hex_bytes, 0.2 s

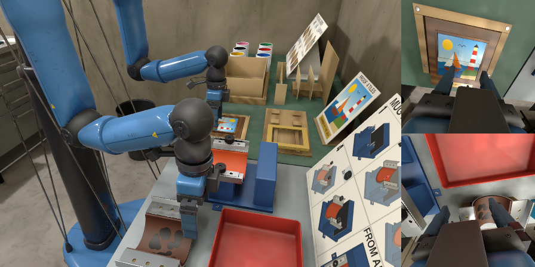R -19 445 404, 0 100 0, -22 0 -98, 94. L 43 474 869, 0 100 0, -26 0 -97, 60. Base. Camera 521, -1 52 85, 100 3 0

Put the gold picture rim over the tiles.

8008008008008008000009DA7C17CA8008008005C5800800800
